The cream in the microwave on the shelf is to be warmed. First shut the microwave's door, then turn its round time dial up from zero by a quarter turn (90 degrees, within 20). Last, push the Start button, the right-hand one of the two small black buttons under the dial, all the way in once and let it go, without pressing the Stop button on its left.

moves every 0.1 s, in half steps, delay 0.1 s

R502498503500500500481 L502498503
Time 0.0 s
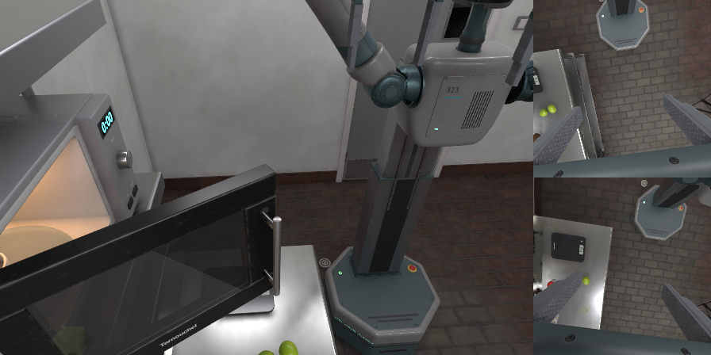C538 R559563423500600500600500506128e522522495 L635567410500600500600500506128e711518444

R494500487497500502500e491508482
R482502464491502505460e484516466
R471504433483504510467e485516457
R456506405478506514463e494510456
R448506389474506518500
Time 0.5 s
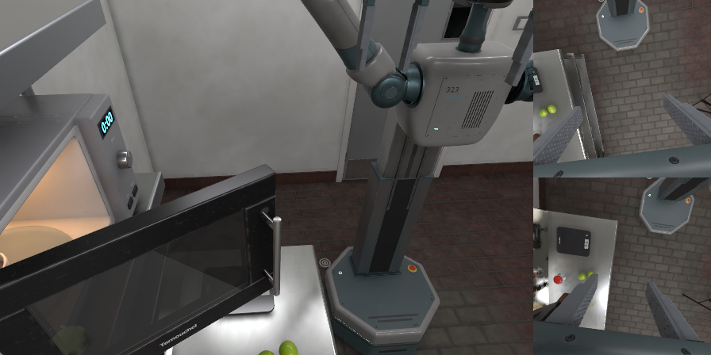C538 R556563417497600495600503505061e520524492 L635567410500600500600500506128e711518444

R445506379472506519465e495512447
R442506378470506521500e489518441
R439506378470504521486e492518441
R436508377471504522500e496516444
R436506377471504522500e494524436
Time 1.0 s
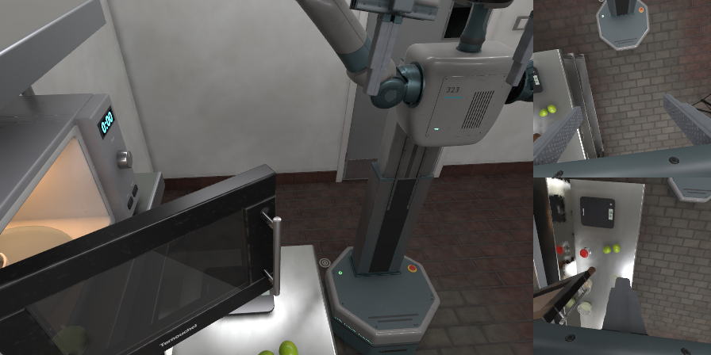C538 R544565392484596477599517499000e519526481 L635567410500600500600500506128e711518444

R436504377472504524500e496524437
R435504378474504523500
R434504381474504523500
R431504383475502525500
R427504385474502526500
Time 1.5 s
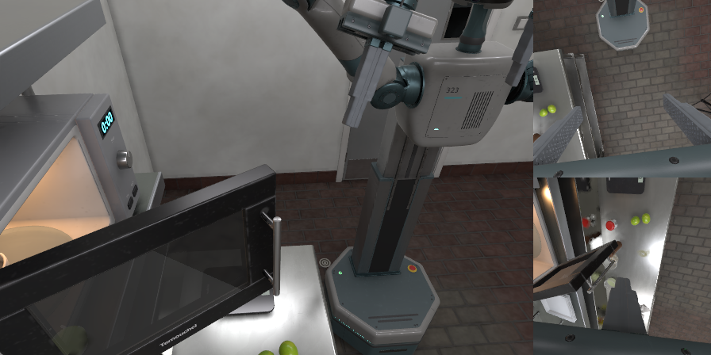C538 R530567366469587462595530492000e519529469 L635567410500600500600500506128e711518444

R425504389475502527500
R420506392476502526500
R416508394477502528500
R410512400480502529500
R404516409482502528500e500532446
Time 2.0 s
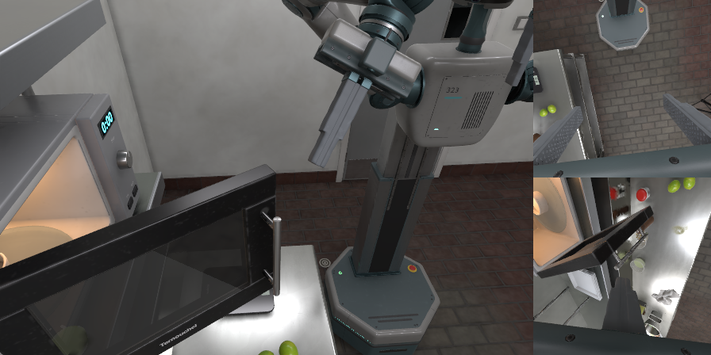C538 R514569344454574451588545484000e522532460 L635567410500600500600500506128e711518444

R409516424485502526500e496532451
R422514445488502522500e495530461
R446508465492502517500
R472502485
hold
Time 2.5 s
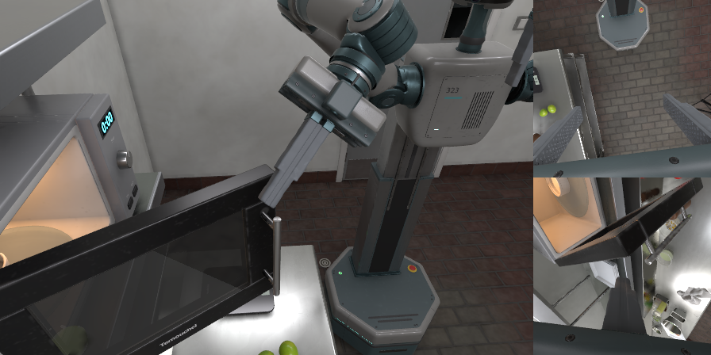C538 R498573330443562446580556479000e522537451 L635567410500600500600500506128e711518444

hold
hold
hold
hold
hold
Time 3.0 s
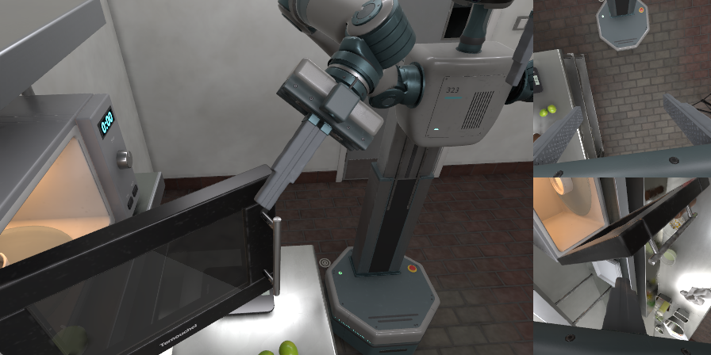C538 R497572330442560445579557479000e522537451 L635567410500600500600500506128e711518444

R503496505
R504494507
hold
hold
hold
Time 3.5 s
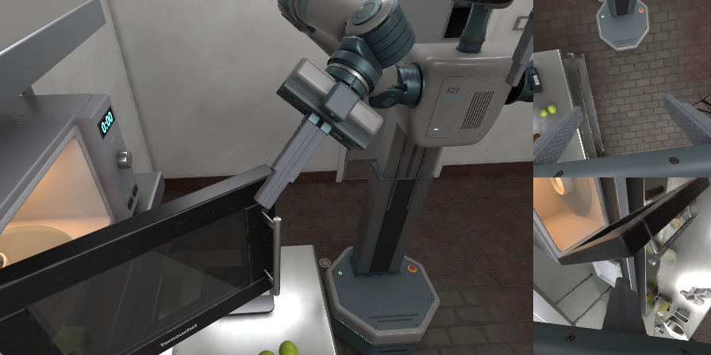C538 R497572330442560445579557479000e522537451 L635567410500600500600500506128e711518444

hold
R495514515
R486530530501504502500
R468532559505508504500
R451522584510512508500
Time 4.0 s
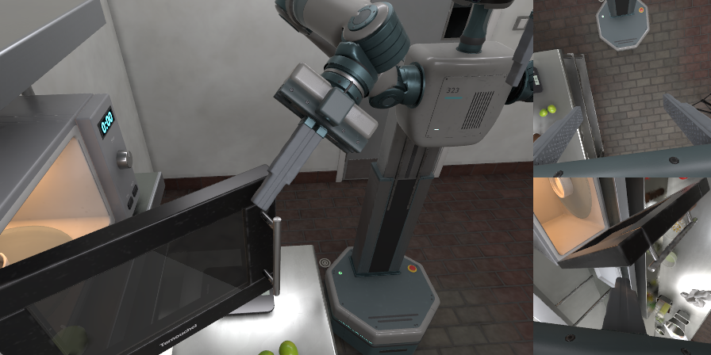C538 R495575332441560446579558478000e520538452 L635567410500600500600500506128e711518444

R435510601513520513500e474502542
R425504607517526516500
R418500604517526520500
R413498598516526523500
R406498591513524525500
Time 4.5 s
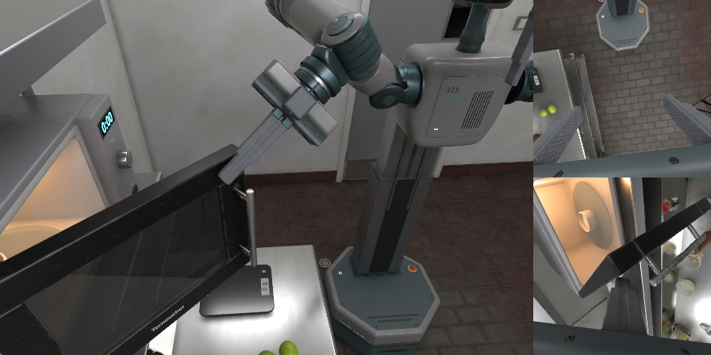C538 R481578351428558461569567473000e515538461 L635567410500600500600500506128e711518444

R400498585510522527500e477512528
R396498578505518527500e474518526
R391496571505518527500e471522522
R388498562506516529500
R385496554504514530500
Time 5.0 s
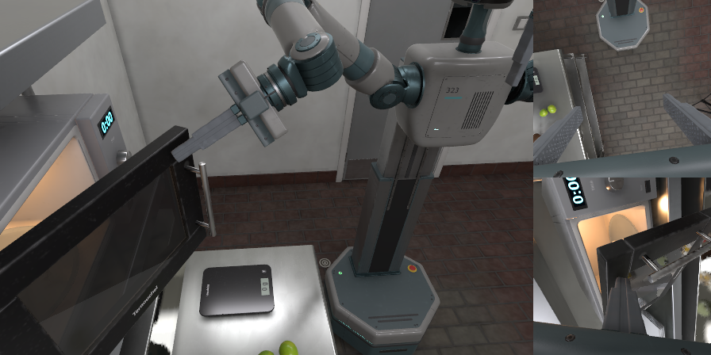C538 R459578367414545475551580469000e510540469 L635567410500600500600500506128e711518444

R385498545503510531500
R384496536501506532500
R381496528501504532500e470540504
R384496522500502531500e469544500
R401498514499500522500e475540494
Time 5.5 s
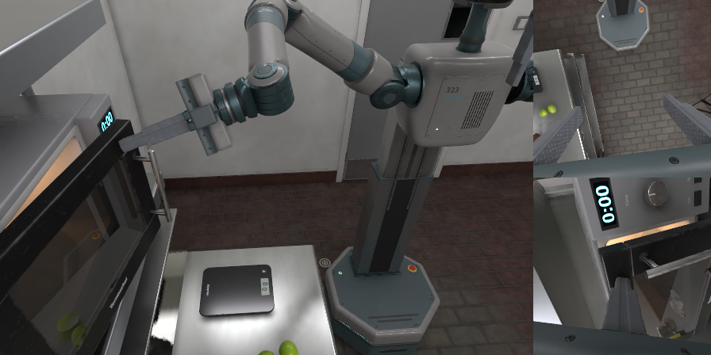C538 R435578374405526481531589468000e505545472 L635567410500600500600500506128e712518444

R422498510e483530492
R445496506e489522490
R457494503499500503500e493518488
R457494503e493516485
R453494500e495514484
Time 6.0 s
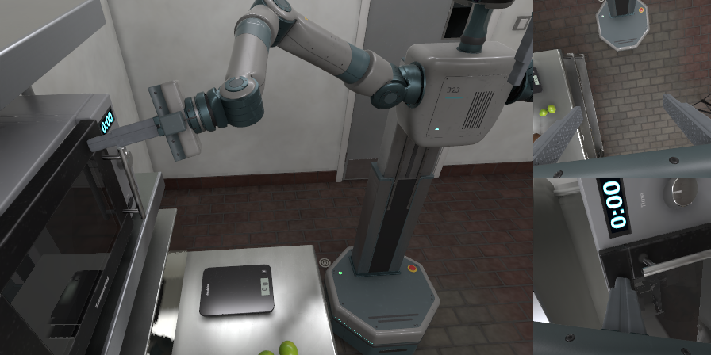C538 R423578375404520481525591468000e501551472 L637567410500600500600500506128e712518444

R455494499 L489500502
R460494504 L488500503
R467494504
hold
hold
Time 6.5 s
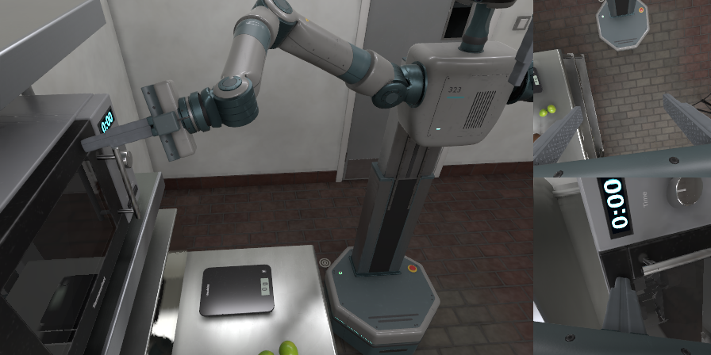C538 R421578375404520481525591468000e501552471 L637567410500600500600500506128e711518444

hold
R491486508500500504500
R518478515501504509500
R550474532503508512500
R583476555503510517513e517468516
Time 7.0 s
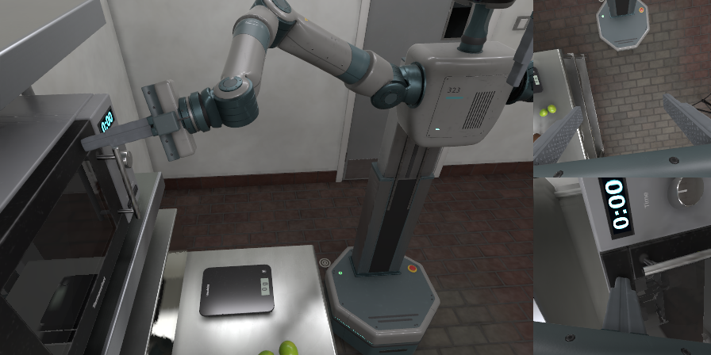C538 R421577376403519483523592468000e501551471 L635567409500600500600500506128e711518444

R600502575505512516500
R598522583506514517540 L518498503
R570552586508514516537 L514498501
R538578585508514514524e485520509
R504598582509512511500e473536510
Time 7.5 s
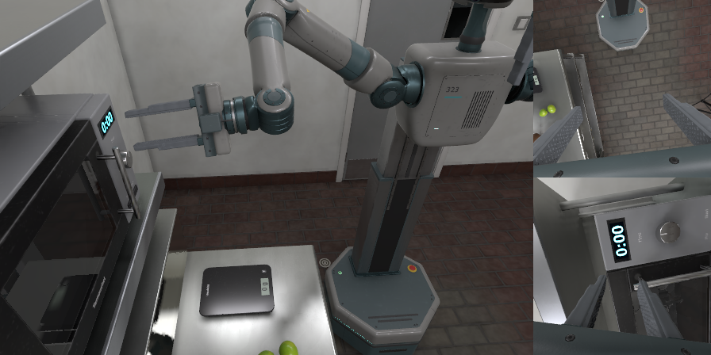C538 R437581390401508491510595470063e503546476 L637567410500600500600500506128e712518444

R481606580508508509500e481530500
R466606568506504510500e487524490
R459598551506498510500 L503498505
R448568530
R437536513502498503492
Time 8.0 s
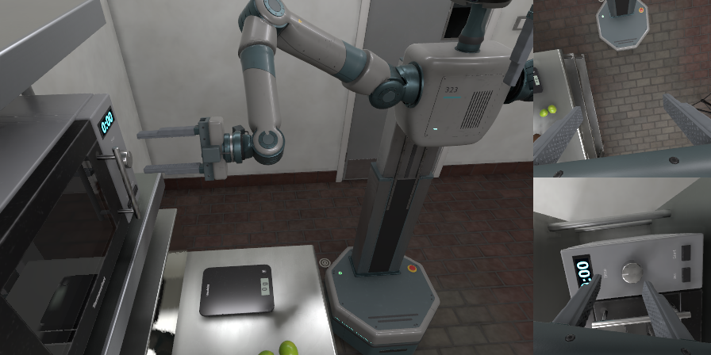C538 R431602403400501494502597475066e499551477 L634567410500600500600500506128e711518444

R437512504
R444504501
R464500503
hold
hold
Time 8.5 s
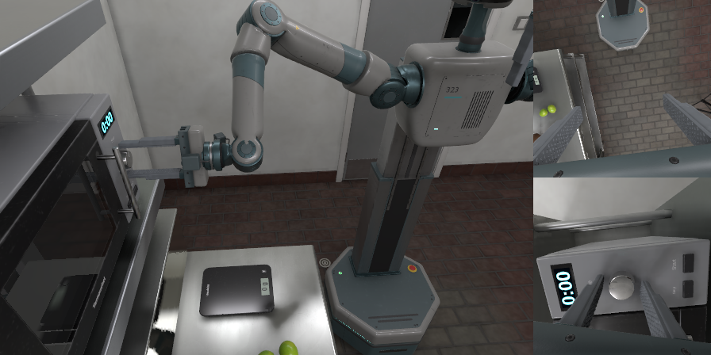C538 R420606403400500494502597475058e497555477 L635567410500600500600500506128e712518444

R504496502500500500460
R504496502500500500460
R504496502500500500460
R502496503500500500490
R502496503496500500490
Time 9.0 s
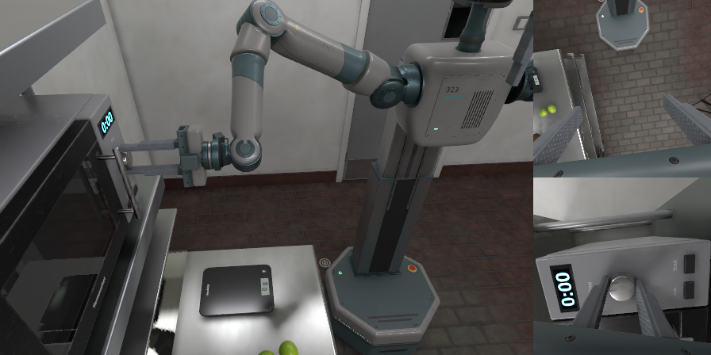C538 R420605404400500494502597475041e497555477 L635567410500600500600500506128e712518444

R502496503471500499490e482530513
R504496502441500496500e478536518
R504496502408500495500e472548527
R502496503385500493500
R502496503371500492500e463574535
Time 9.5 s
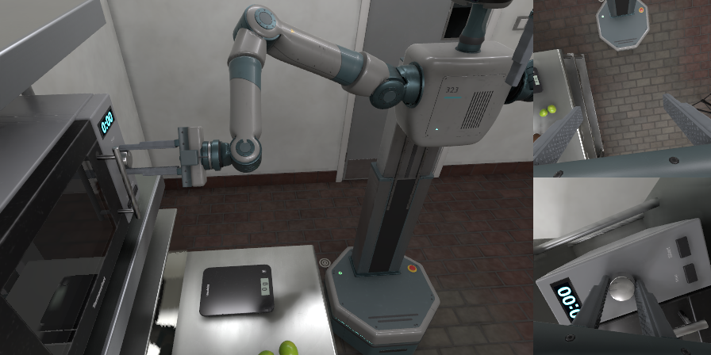C538 R420605404400500494504583444041e494559480 L635567410500600500600500506128e712518444

R504496502366500493500e472558524
R502496503366500493500e490522504
R504496502371500492500e504492488
R504496502388500494500e510480482
R504496502410500494500e510482482
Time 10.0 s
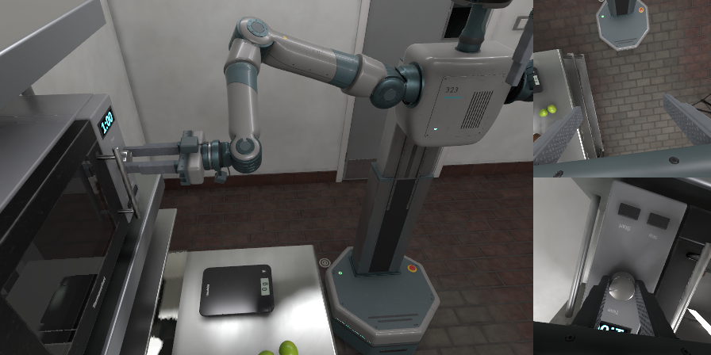C538 R420606403400500494506507400041e490567484 L635567410500600500600500506128e712518444

R502496503441500496500
hold
hold
hold
hold
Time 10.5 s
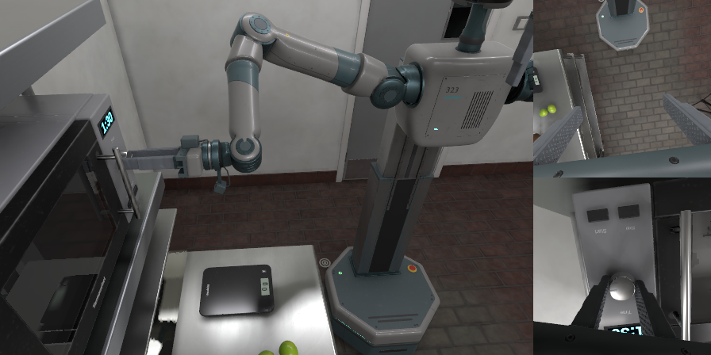C538 R420606403400500494506474404041e491564483 L635567410500600500600500506128e712518444

hold
hold
hold
R503494505
hold
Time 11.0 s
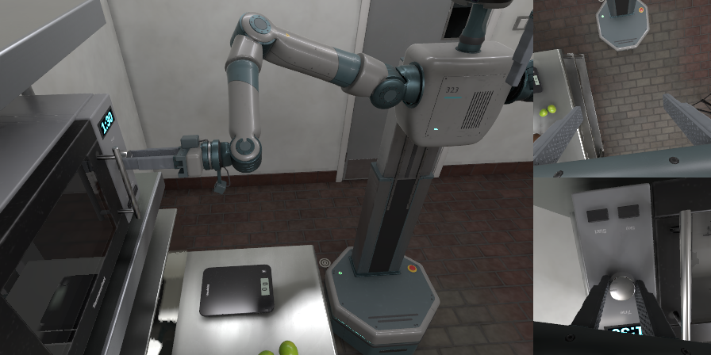C538 R420606403400500494506474404041e491564483 L635567410500600500600500506128e712518444

hold
R503494505498500501515
hold
hold
hold
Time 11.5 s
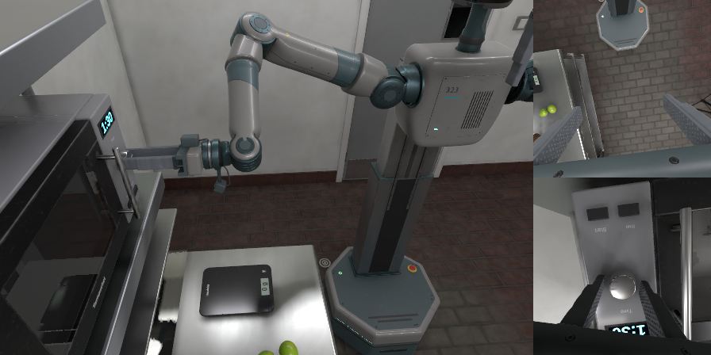C538 R420605404400500494506473404056e491564483 L635567410500600500600500506128e712518444

R507500503e503498489
R525502503e512482481
R549510507500500500468e520466471
R566534516e529460452
R567564522500500500460e535462431
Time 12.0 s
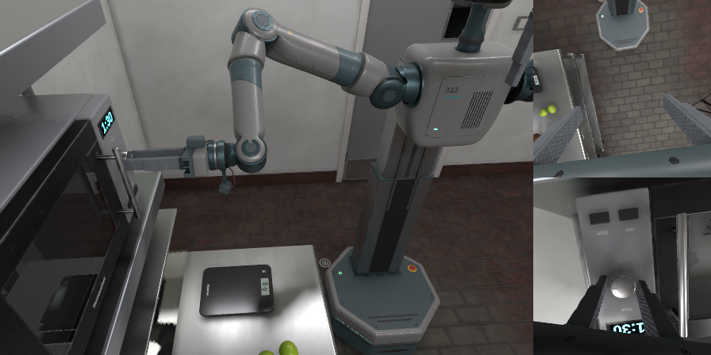C538 R424606403400500493507473404039e493561481 L635567409500600500600500506128e712518444

R551592530500500500475e531480417
R517604527e512518427
R474606523
R442598517 L497500502
R435568512
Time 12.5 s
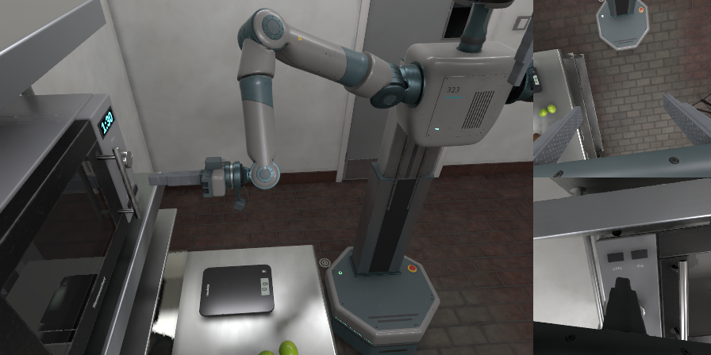C538 R428625408400500494506473404000e497559469 L636567410500600500600500506128e712518444

R443534507
R460508504 L506498506
R473494502
R485494502 L509498504
R492494502
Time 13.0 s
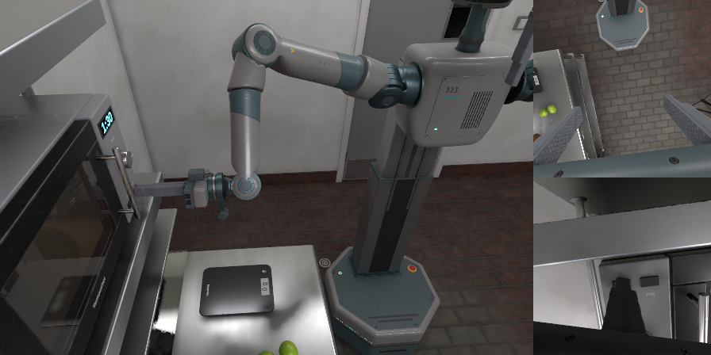C538 R418632409400500494506473404000e494567468 L636567410500600500600500506128e712518444

R518494503
R550492505501500502540e514484480
R584488507501500502540e530462461 L500498504
R606482508501500502540e541450449
R607474510500500500540e546448448 L511498503
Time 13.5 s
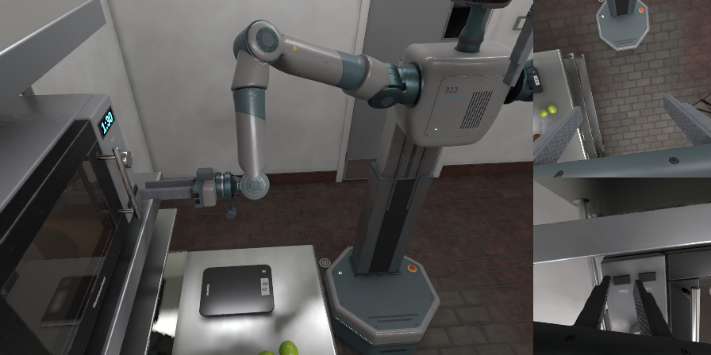C538 R425632409400500494506474404046e496564466 L634567410500600500600500506128e711518444

R594472508500500500540e550448448
R562480509500502500540e540462459
R532490506500502500540
R510496505500502500513
hold
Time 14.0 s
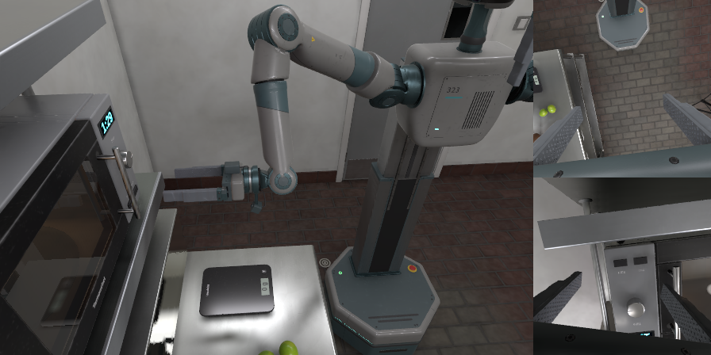C538 R440628410400500494506474404128e504554458 L636567410500600500600500506128e712518444

hold
hold
hold
hold
R506496501
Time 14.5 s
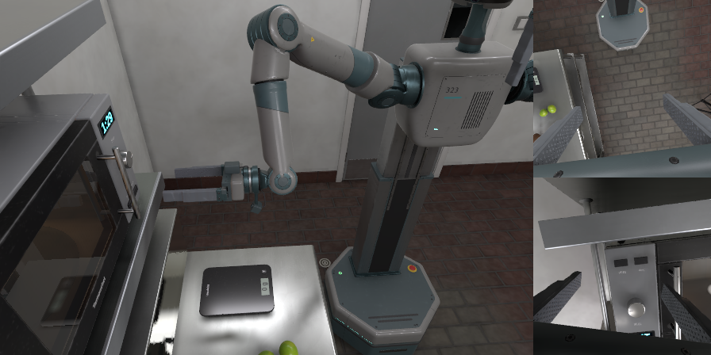C538 R440628410400500494506474404128e505554457 L635567410500600500600500506128e712518444

hold
hold
hold
R504496502
hold
